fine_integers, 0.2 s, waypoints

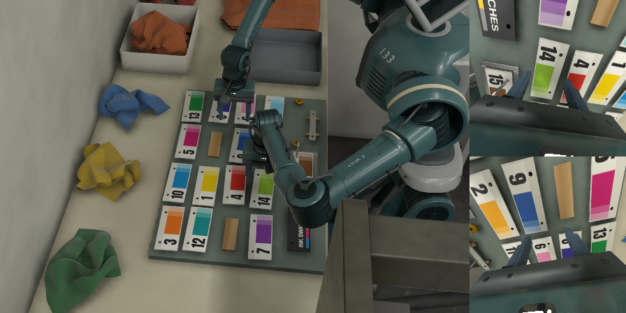R 471 -113 85, -1 0 -100, 100 -5 -1, 66. L 385 113 67, 0 1 -100, 99 -10 0, 65. Base. Camera 439 1240 1334, 1 -69 -72, -100 -4 2
47110,-11298,8548,-22701,-21675,137,6606,38546,11329,6694,-23272,-21000,-107,6507,0,0,0

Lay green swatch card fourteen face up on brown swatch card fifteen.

55371,-17988,7548,-22945,-21560,77,6606,38520,11401,6663,-23204,-21103,-75,6507,-64,-10,0
